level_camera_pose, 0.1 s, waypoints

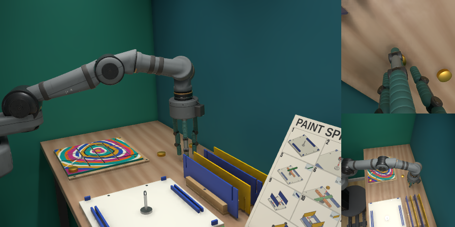R 35 487 1217, 2 100 2, -89 3 -45, 46. Base. Camera 522, -1 27 96, 100 5 0
R509622554502600502411503455046 B500500500

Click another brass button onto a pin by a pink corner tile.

R509623554502600502411503455046
